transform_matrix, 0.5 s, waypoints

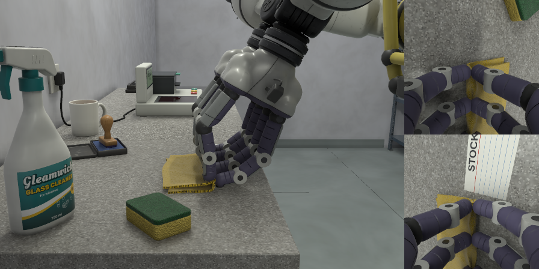R 646 97 36, 47 2 -88, -88 -4 -47, 0, tips 30 -11 235, 29 15 235, -29 12 234, -29 -12 235. L 641 232 36, 47 3 -88, 88 4 47, 0, tips 29 11 235, 29 -14 235, -29 -10 234, -29 9 234. Camera 677 996 291, -1 -97 -24, -100 1 0
right matrix: 0.047 -0.881 0.471 0.646 -0.999 -0.041 0.023 0.097 -0.001 -0.471 -0.882 0.036; gripper: 0.000; thumb: 0.030 -0.011 0.235; index: 0.029 0.015 0.235; middle: -0.029 0.012 0.234; ring: -0.029 -0.012 0.235
left matrix: -0.050 0.881 0.470 0.641 0.999 0.043 0.026 0.232 0.003 0.471 -0.882 0.036; gripper: 0.000; thumb: 0.029 0.011 0.235; index: 0.029 -0.014 0.235; middle: -0.029 -0.010 0.234; ring: -0.029 0.009 0.234

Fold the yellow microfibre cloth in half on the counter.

right matrix: 0.047 -0.882 0.468 0.646 -0.999 -0.043 0.020 0.098 0.003 -0.469 -0.883 0.037; gripper: 0.046; thumb: 0.030 -0.037 0.235; index: 0.029 0.037 0.235; middle: -0.029 0.037 0.235; ring: -0.029 -0.037 0.235
left matrix: -0.041 0.883 0.467 0.640 0.999 0.034 0.023 0.232 0.005 0.468 -0.884 0.037; gripper: 0.046; thumb: 0.029 0.036 0.234; index: 0.029 -0.036 0.234; middle: -0.029 -0.034 0.234; ring: -0.029 0.034 0.234
